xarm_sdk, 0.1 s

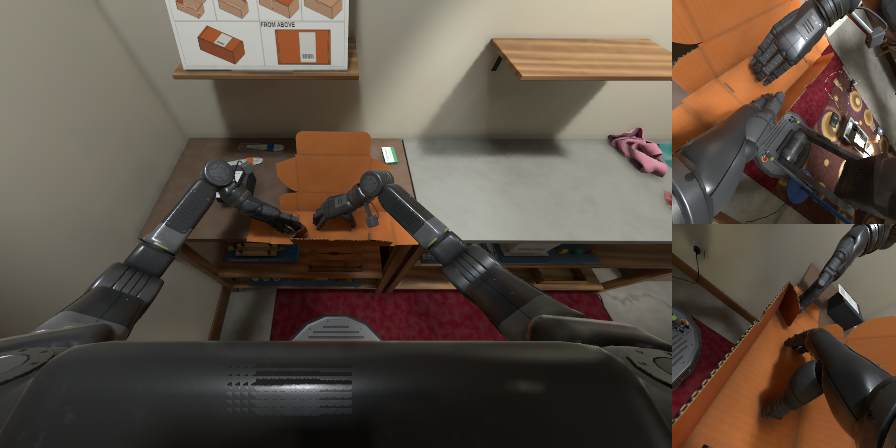R 442 2 774, 2 2 -100, -3 100 2, 96, tips 16 -12 122, 21 105 125, 4 109 124, -12 107 121, -28 104 102. L 338 162 863, -86 -32 -40, -51 59 63, 31, tips 55 -104 75, 27 -146 94, 4 -153 102, -18 -142 101, -40 -123 85. Base. Head 0 58. Camera 63 0 1411, 52 0 -86, 0 -100 0
right.set_servo_cartesian([441.7, 1.7, 774.5, 178.8, 0.9, -178.5])
right.set_gripper_position(850)
right.move_thumb(15.7, -11.7, 122.2)
right.move_index(21.4, 104.7, 124.6)
right.move_middle(3.7, 109.2, 124.4)
right.move_ring(-12.4, 106.8, 121.5)
right.move_little(-27.9, 104.3, 102.2)
left.set_servo_cartesian([338.4, 161.7, 863.3, 122.9, -41.8, -93.0])
left.set_gripper_position(273)
left.move_thumb(55.2, -103.8, 74.8)
left.move_index(27.4, -146.0, 94.1)
left.move_middle(4.2, -153.3, 101.8)
left.move_ring(-17.6, -141.9, 101.4)
left.move_little(-39.6, -122.9, 85.1)
base.move(0.0, 0.0, 0.0)
head.move(0.0, 58.1)

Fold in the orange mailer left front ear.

right.set_servo_cartesian([437.8, -1.7, 755.8, 180.2, 0.0, -178.1])
right.set_gripper_position(782)
right.move_thumb(10.9, -6.3, 123.5)
right.move_index(21.5, 106.0, 124.1)
right.move_middle(3.8, 107.3, 126.5)
right.move_ring(-12.4, 106.9, 121.5)
right.move_little(-28.0, 104.7, 101.8)
left.set_servo_cartesian([325.3, 150.1, 859.1, 122.7, -41.9, -93.0])
left.set_gripper_position(270)
left.move_thumb(56.0, -103.0, 75.0)
left.move_index(28.3, -145.2, 95.0)
left.move_middle(4.2, -153.8, 101.3)
left.move_ring(-17.2, -145.0, 97.3)
left.move_little(-39.9, -122.9, 84.6)
